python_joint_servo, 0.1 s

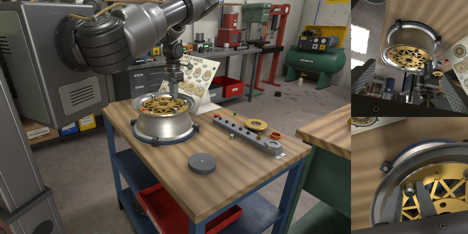R joints 109 15 -126 92 -58 17 17, 561 -166 136, 0 0 -100, -52 -86 0, 24. L joints 104 32 -92 89 -66 41 51, 535 110 307, -21 -60 -77, 94 -33 0, 110. Torso joints 795. Base. Camera -295 -621 477, 80 42 -43, 46 -89 -1
right.servo_j([1.907, 0.266, -2.205, 1.613, -1.018, 0.305, 0.297])
right.gripper.move(0.024)
left.servo_j([1.818, 0.567, -1.600, 1.560, -1.147, 0.717, 0.896])
left.gripper.move(0.110)
torso.move(0.795)
base.move(0.000, 0.000, 0.000)

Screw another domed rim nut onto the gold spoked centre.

right.servo_j([1.916, 0.260, -2.222, 1.614, -1.002, 0.311, -0.237])
left.servo_j([1.816, 0.567, -1.600, 1.561, -1.146, 0.715, 0.896])
torso.move(0.796)
